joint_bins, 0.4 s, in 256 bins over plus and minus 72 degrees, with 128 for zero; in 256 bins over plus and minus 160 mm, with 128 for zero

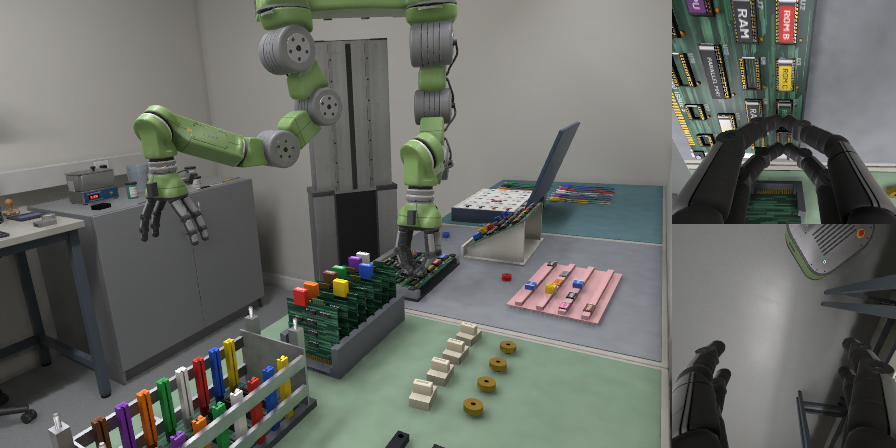R joints 65 -30 74 69 121 147 0, 228 -519 140, 0 0 -100, 57 82 0, 126, tips 18 -74 147, 18 74 147, -18 74 147, -18 -74 147. L joints -27 -11 28 92 138 125 28, 418 11 51, 10 -10 -99, 72 69 0, 0, tips 18 5 146, 18 -9 148, -18 -7 147, -18 7 147. Torso joints 820. Base. Camera 1348 -353 425, -95 19 -26, 21 98 -6

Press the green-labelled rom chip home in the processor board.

128 128 128 128 128 128 128 255 128 128 128 128 128 128 128 128 128 128 128 128 128 129 125 127 131 122 131 0 128 125 126 128 131 126 128 132 126 128 123 126 128 128 128 128
